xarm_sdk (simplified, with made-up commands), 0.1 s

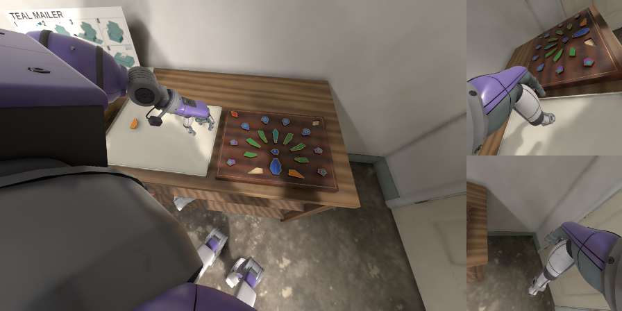R 401 -359 342, 1 0 -100, 99 -17 1, 96, tips 15 -12 123, 21 106 124, 4 106 125, -13 107 122. L 340 335 73, 0 0 -100, -85 53 0, 28, tips 15 -16 124, 15 -77 126, 6 -43 74, -10 -40 65. Base. Head 37 62. Camera 136 39 517, 38 29 -88, 61 -79 0
right.set_servo_cartesian([401.2, -359.4, 341.6, 179.7, -0.1, 80.1])
right.set_gripper_position(850)
right.move_thumb(14.9, -12.0, 123.1)
right.move_index(21.1, 105.6, 124.2)
right.move_middle(4.0, 106.3, 125.3)
right.move_ring(-12.5, 106.7, 121.6)
left.set_servo_cartesian([340.3, 335.1, 72.7, -180.0, -0.2, -122.2])
left.set_gripper_position(252)
left.move_thumb(15.4, -16.5, 124.3)
left.move_index(15.3, -76.7, 125.8)
left.move_middle(6.5, -43.2, 73.6)
left.move_ring(-10.2, -39.9, 65.4)
base.move(0.0, 0.0, 0.0)
head.move(37.4, 61.8)

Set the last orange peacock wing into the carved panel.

right.set_servo_cartesian([401.4, -359.4, 341.6, 179.7, -0.1, 80.1])
left.set_servo_cartesian([325.6, 370.2, 72.6, -180.2, -0.1, -126.7])
left.set_gripper_position(251)
left.move_thumb(15.5, -16.4, 124.3)
left.move_index(15.3, -76.8, 125.7)
left.move_middle(6.5, -43.2, 74.2)
left.move_ring(-10.2, -39.9, 65.2)
head.move(37.3, 61.7)
